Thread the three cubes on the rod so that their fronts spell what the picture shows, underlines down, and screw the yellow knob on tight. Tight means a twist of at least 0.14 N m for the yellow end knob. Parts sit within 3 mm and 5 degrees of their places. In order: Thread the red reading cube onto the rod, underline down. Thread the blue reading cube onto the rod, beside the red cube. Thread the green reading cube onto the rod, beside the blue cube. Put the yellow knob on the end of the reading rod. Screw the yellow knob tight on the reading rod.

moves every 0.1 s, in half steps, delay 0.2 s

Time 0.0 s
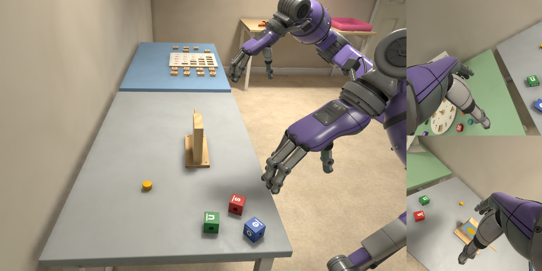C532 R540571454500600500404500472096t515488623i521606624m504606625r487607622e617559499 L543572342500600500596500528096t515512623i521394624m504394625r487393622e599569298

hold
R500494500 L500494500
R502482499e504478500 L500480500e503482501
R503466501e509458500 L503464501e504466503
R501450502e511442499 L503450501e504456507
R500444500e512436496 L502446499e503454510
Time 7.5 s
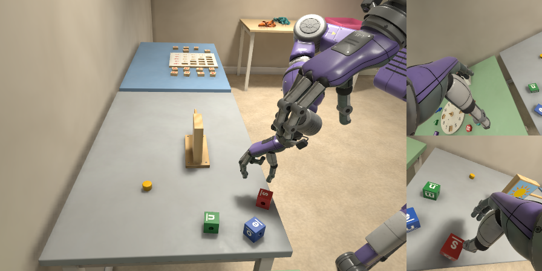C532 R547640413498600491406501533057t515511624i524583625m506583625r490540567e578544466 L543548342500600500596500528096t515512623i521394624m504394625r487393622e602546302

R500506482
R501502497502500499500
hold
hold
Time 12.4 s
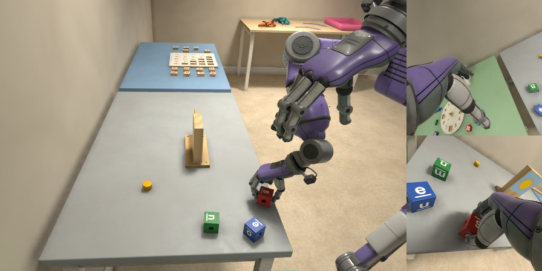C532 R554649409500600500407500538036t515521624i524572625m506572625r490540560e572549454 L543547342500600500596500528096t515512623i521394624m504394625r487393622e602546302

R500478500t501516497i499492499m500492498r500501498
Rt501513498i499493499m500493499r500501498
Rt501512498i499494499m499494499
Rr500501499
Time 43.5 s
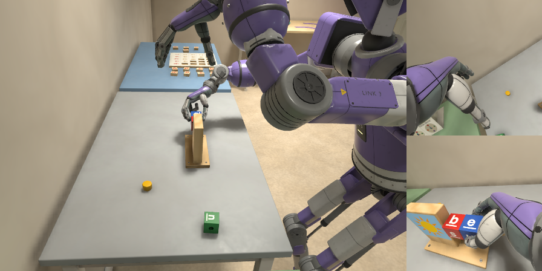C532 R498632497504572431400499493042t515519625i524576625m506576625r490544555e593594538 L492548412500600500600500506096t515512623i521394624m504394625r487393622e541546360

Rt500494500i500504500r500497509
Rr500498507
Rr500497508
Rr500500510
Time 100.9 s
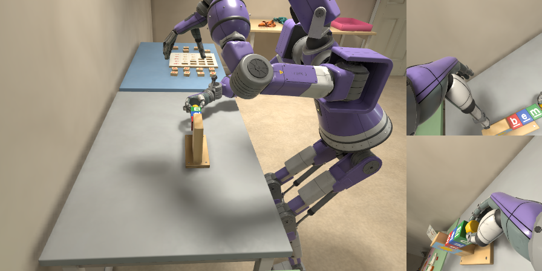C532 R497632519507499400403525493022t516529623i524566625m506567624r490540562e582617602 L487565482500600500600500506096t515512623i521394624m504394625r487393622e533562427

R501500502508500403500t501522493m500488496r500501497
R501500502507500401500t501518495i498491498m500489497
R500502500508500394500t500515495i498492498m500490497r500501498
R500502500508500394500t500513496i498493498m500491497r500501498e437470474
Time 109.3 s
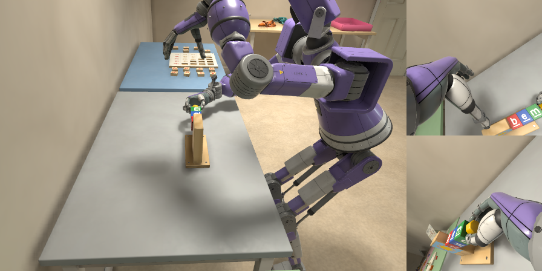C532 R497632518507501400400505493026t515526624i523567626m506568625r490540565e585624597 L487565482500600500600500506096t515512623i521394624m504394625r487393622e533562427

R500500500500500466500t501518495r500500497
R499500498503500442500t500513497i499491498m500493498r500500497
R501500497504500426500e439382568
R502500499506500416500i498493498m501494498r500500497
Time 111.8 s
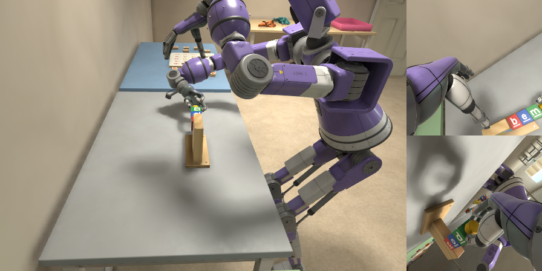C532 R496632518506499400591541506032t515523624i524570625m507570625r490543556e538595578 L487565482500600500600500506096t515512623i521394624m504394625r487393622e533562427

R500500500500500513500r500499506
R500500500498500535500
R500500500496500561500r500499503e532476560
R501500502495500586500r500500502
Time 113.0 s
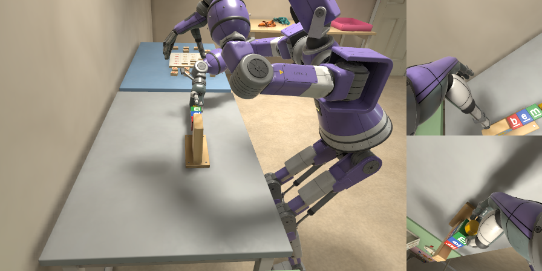C532 R496632518507499400470595497037t514521624i523574626m507574626r490540566e564591607 L487565482500600500600500506096t515512623i521394624m504394625r487393622e533562427

R502502499493502594500t501503501i500495500m500495500
R501504497494500589500t501504501i500494500m500494500
R500506500494502587500i500494500m500494500
R499504503492502576500t500502500i500499500m500499500e561616443
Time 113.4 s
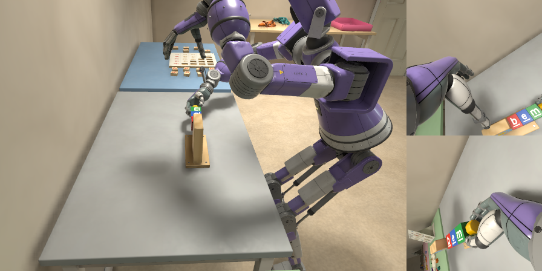C532 R497632517507500400416553494034t515522624i523571626m507571626r490540566e576605607 L487565482500600500600500506096t515512623i521394624m504394625r487393622e533562427

R500504504494502562500t500506498i500497499m499497498
R499502503496502540500t501514496i499493498m499493497r500500497
R501502502497502520500t501517495i499490497m499491496
R501502502499500489500t501514496r500500497e502496504
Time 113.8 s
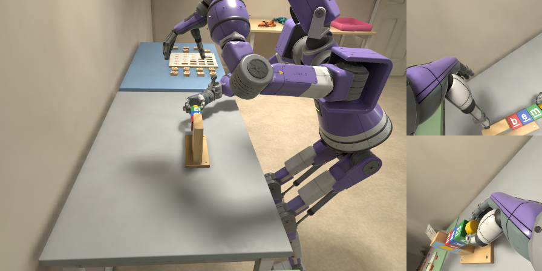C532 R497632518507501400400506493026t515527624i524568626m506568625r490540566e585624597 L487565482500600500600500506096t515512623i521394624m504394625r487393622e533562427

R500500500501500459500t501514496r500500497
R499498498504498435500t501517495i498490497m500491497
R502498499505498419500t502519494i498489497r500500497
R500500500506500411500t502521493i498488497m500490497r500501497
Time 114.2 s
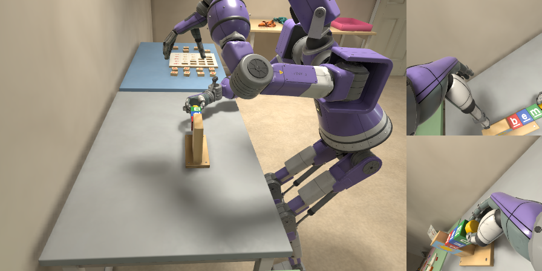C532 R497632518507500400402520493023t515528624i524567625m505567624r490541561e581615603 L487565482500600500600500506096t515512623i521394624m504394625r487393622e533562427

R501500502506500409500t503521493
R501500502507500406500i498489497r500501497
R501500502509500401500t503519494m501491497
R498500501509500396500t502516495i498490497m501492497r500501498
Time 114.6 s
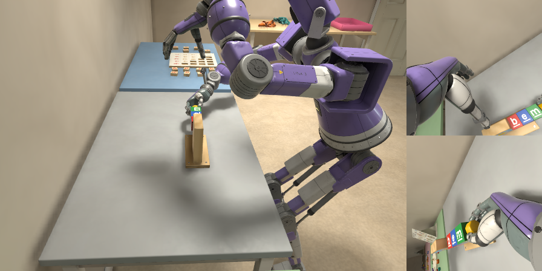C532 R497632518507498400432574494023t515529623i524567625m505567625r490541558e568595609 L487565482500600500600500506096t515512623i521394624m504394625r487393622e533562427

R498500501509500392500t501514496m501493498
R498500501507500393500t501513496i499492498m500494498r500501499
R498500501507498393500t501512496i499493498m500495498
R500500500507498393500t502512497e428502432
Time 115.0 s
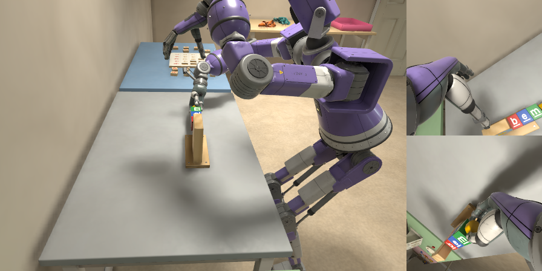C532 R496632518506500400500600500023t515528624i524567625m506567625r490543556e556591602 L487565482500600500600500506096t515512623i521394624m504394625r487393622e533562427

R500500500505500393500t502511497
R498500501506500400500t503515496i499493498
R498500501504498417500t503516495i498492497m500494498
R500500500502498440500t503511497i499494499m500496499
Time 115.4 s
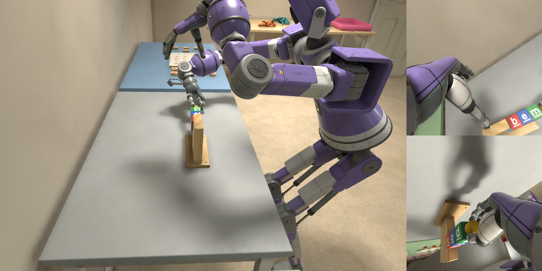C532 R496632517506500400569572504024t514528624i524567625m506566624r490543555e543593587 L487565482500600500600500506096t515512623i521394624m504394625r487393622e533562427

R500502500500500466500t501503500i500498500m500498500
R501502502500500487500t500499500i501500500m500501500
Rt500498500i500501500
R500500500t500498500i500502500m500502500
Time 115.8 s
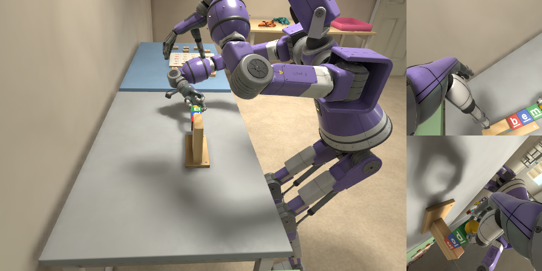C532 R496632518506500400591542506025t514527624i524567625m506567625r490543555e538596578 L487565482500600500600500506096t515512623i521394624m504394625r487393622e533562427

Rt500498500i499503500m500503500
Rt500497500i500504500m500504500
Rt501496500r500499503
Ri500502500m500502500r500498506
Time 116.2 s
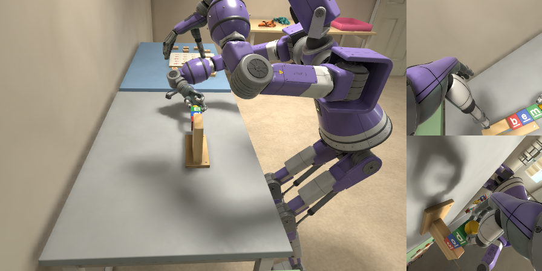C532 R496632518506500400591541506031t514524624i524571625m506570625r490543555e538596578 L487565482500600500600500506096t515512623i521394624m504394625r487393622e533562427

R500500500500500504500r500498508
R500500500499500523500t501499500m500501500
R500500500497500547500i500501500r500499504e522480547
R500500500496502574500r500500503
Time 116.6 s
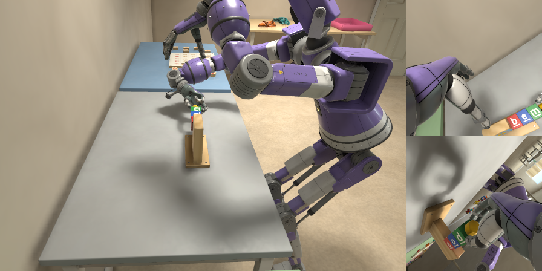C532 R496632517507500400588547506036t515521624i524573625m506572625r490541563e539595580 L487565482500600500600500506096t515512623i521394624m504394625r487393622e533562427

R501500502494502596500r500500502
R501498502493500607500
R501498502494500609500e568488573
R501498502494500609500
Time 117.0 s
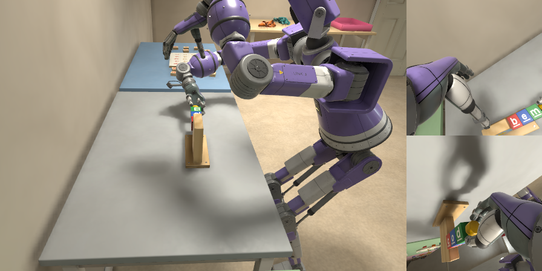C532 R496633517506499400544590502037t515521624i524573625m506573625r490540566e549592595 L487565482500600500600500506096t515512623i521394624m504394625r487393622e533562427

R503500501493502607500
R503500501493502607500
R503500501492502606500
R501500502493500603500
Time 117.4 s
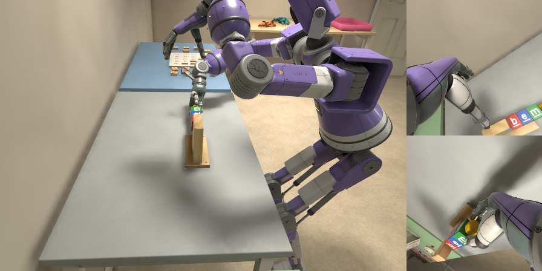C532 R497632517507499400469595497037t515521624i524573625m506573625r490540566e563592606 L487565482500600500600500506096t515512623i521394624m504394625r487393622e533562427

R500502500494502596500i500499500m500499500
R499504498493502594500t500504500i500495500m500496500
R501504497494502591500
R499504503493502582500i500495500m500496500e566622441
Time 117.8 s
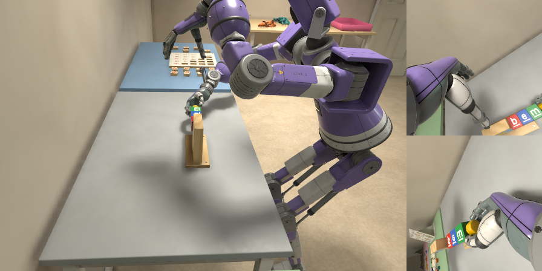C532 R497632517508500400414551493035t515522624i524572625m506572625r490540566e575604607 L487565482500600500600500506096t515512623i521394624m504394625r487393622e533562427

R500504504493502569500t500503500i500495500m500501500
R500504504494502553500i499500500m500501500
R501504502497502529500t500503500i500501500
Rt500501500i499497499m500499500
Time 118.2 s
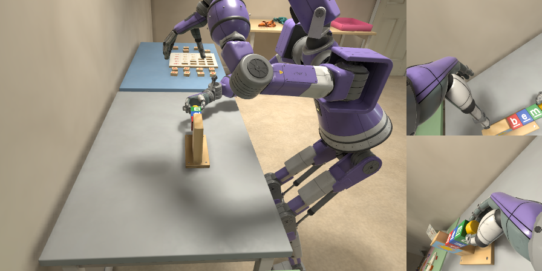C532 R497632518507500400400503493028t515526624i524567626m506570625r490540566e586625595 L487565482500600500600500506096t515512623i521394624m504394625r487393622e533562427

Rt500509498i499492499m500495499r500500498
R500500500498500488500t501513497i499490498m500493498r500500497
R500500500500500470500
R499500498504498451500t502516495i499489497m499493498r500500497
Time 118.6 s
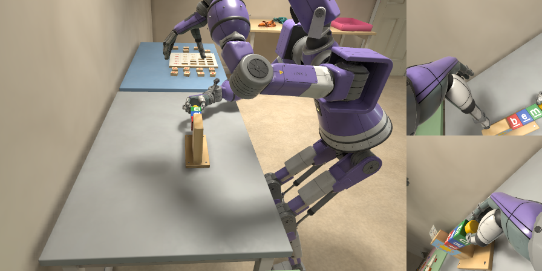C532 R497632518506500400400502494024t515528624i524566626m507568625r490540564e586626594 L487565482500600500600500506096t515512623i521394624m504394625r487393622e533562427

R501498497505498432500t502519494i498489497m499492497r500500497
R501500497506500420500t503522493i498487496m499491497e434372564
R502500499507500415500t503519494i498489497r500500497
R501500502506500413500t503521493i498488496
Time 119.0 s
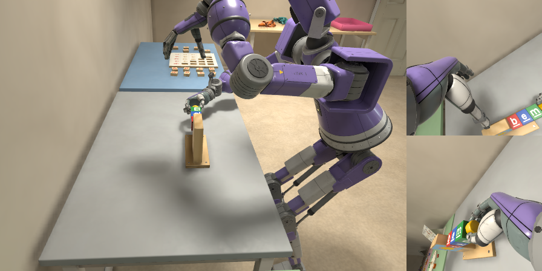C532 R497632517507499400410544494022t515529624i524565625m506567624r490541561e577607606 L487565482500600500600500506096t515512623i521394624m504394625r487393622e533562427

R500500500506500409500t503523492i498487496m500490497r500501497
R500502500508500399500
R500502500507498397500t503521493r500501498
R500502500506498400500t503519494i498489497m500491497r500501499e439482466
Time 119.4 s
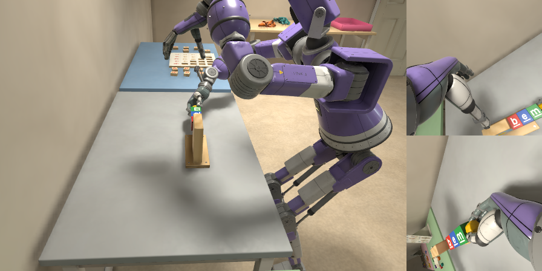C532 R496632517506499400455589496022t515529624i524565625m506567624r490541557e565592608 L487565482500600500600500506096t515512623i521394624m504394625r487393622e533562427

R500500500506500409500t504512497i498493498m500494498r500501499
R503500501507498418500t506512497m500495498r500501499
R503500501505498427500t508511497
R500500500503498433500m500496499
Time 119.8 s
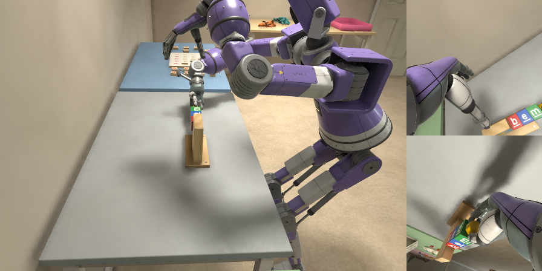C532 R496632517506500400519598501023t511528624i525565625m506567624r490543556e554590600 L487565482500600500600500506096t515512623i521394624m504394625r487393622e533562427

R497500499504500435500t508511497m500498500
R497500499504500439500t510514496i498491497m500497499
R497500499504500439500t512515496
R499500498502500438500t508517495i497490497m499494498e462508445
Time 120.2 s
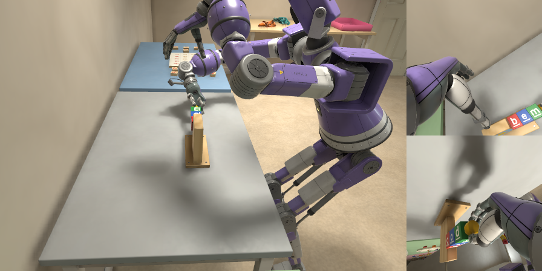C532 R496632518506500400561579504024t513528624i525566625m506567625r490543556e545591592 L487565482500600500600500506096t515512623i521394624m504394625r487393622e533562427

R502498499502500443500t505522493i497488496m499490496
R502498499502498452500t506525492i497486496m499488496
R500500500501500468500t506525491i497484495m500491497
R500502500501500484500m500492497
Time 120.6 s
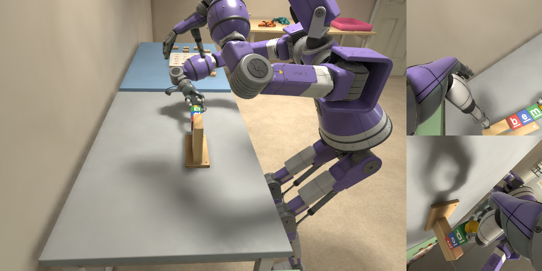C532 R496632517506500400587549505023t515528624i524566625m506566624r490543556e539593581 L487565482500600500600500506096t515512623i521394624m504394625r487393622e533562427

Rt508521493i497486496m500493498
Rt509519494i498487496m500494498
Rt509518495i498488497m500495498
Rt505511497i499493498m500497499
Rt500502500i499499500m500499500
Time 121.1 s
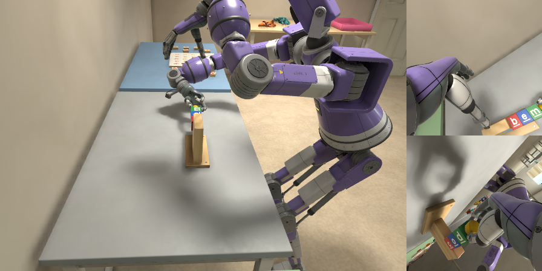C532 R496632518506500400590543506025t512526624i524567626m506567625r490543556e538594579 L487565482500600500600500506096t515512623i521394624m504394625r487393622e533562427

Rt499500500i500501500m500501500
Rt500499500i500502500m500501500
Rt501499500i500502500m500502500
Rt501498500i500503500m500503500
Rt501492500i499507500m500508500r500499503
Rt502489500i500510500m500510501r500498506
Rt502492500m500507500r500497507
Rm500503500r500499506
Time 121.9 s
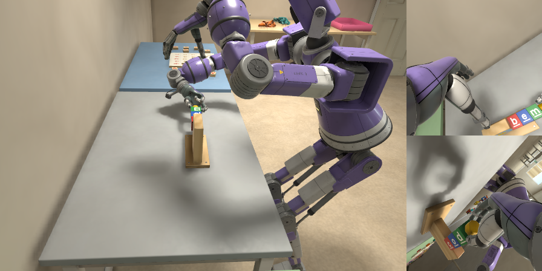C532 R496632517506500400590543505040t514519624i524574626m506575625r490542558e538594579 L487565482500600500600500506096t515512623i521394624m504394625r487393622e533562427

Rr500500504
Rr500500503
hold
hold
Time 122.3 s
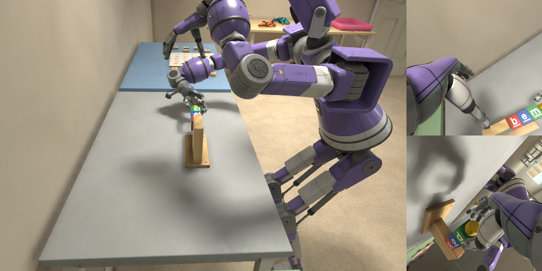C532 R496632517506500400590543505048t515515624i524579626m506578625r490540566e538594579 L487565482500600500600500506096t515512623i521394624m504394625r487393622e533562427

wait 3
R499500503
R499500512
R500500530
R497494542
R495478543
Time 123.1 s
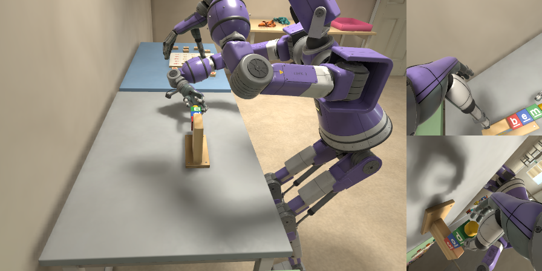C532 R496632520506500400590543506048t515515624i524579626m506578625r490540566e538594579 L487565482500600500600500506096t515512623i521394624m504394625r487393622e533562427

R493456535
R494432519
R494416505
R494408501e499456521
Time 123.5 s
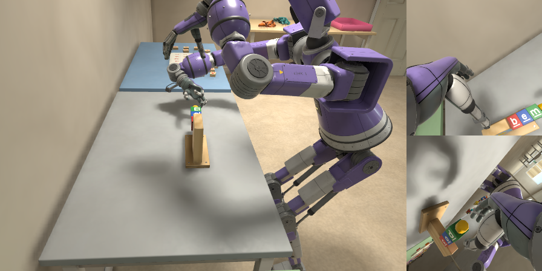C532 R495624527506500400590543505048t515515624i524579626m506578625r490540566e539590583 L487565482500600500600500506096t515512623i521394624m504394625r487393622e533562427

R494408501e498456517
R493420499e498464510
R496440500499500498500e498474505
R497458499
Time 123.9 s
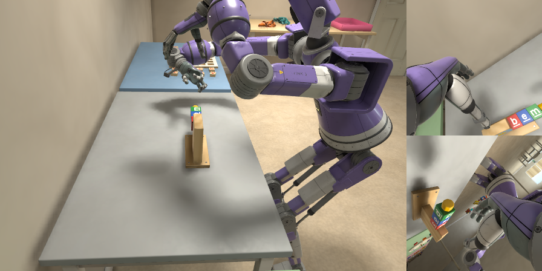C532 R493605527506500400590543505048t515515624i524579626m506578625r490540566e539582587 L487565482500600500600500506096t515512623i521394624m504394625r487393622e533562427

R500476500
R500490500
hold
hold
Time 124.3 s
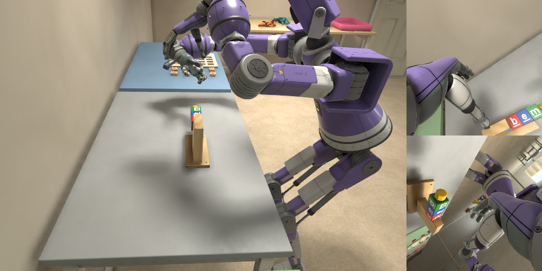C532 R493600527506500400590543505048t515515624i524579626m506578625r490540566e539579587 L487565482500600500600500506096t515512623i521394624m504394625r487393622e533562427

hold
hold
hold
hold
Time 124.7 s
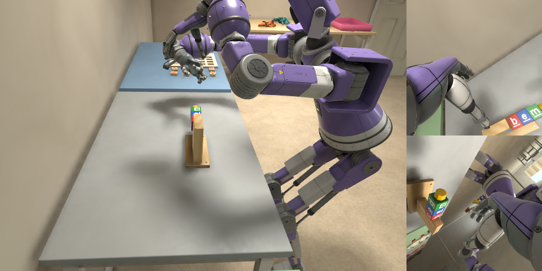C532 R493600527506499400590543505048t515515624i524579626m506578625r490540566e539579587 L487565482500600500600500506096t515512623i521394624m504394625r487393622e533562427

hold
hold
hold
hold
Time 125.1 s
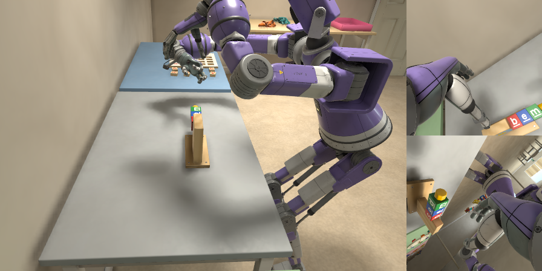C532 R493600527506499400590543505048t515515624i524579626m506578625r490540566e539579587 L487565482500600500600500506096t515512623i521394624m504394625r487393622e533562427

done
